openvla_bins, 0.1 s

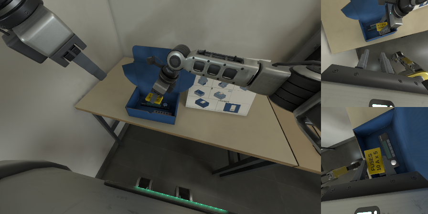R -26 -47 487, -39 49 78, 37 -69 62, 44. L -152 -86 248, 20 29 94, 74 58 -34, 33. Base. Head 12 52. Camera 1294, 0 -62 -78

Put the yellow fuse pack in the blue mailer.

113 128 134 128 123 122 81 128 128 128 128 128 128 76 128 128 128 128 128
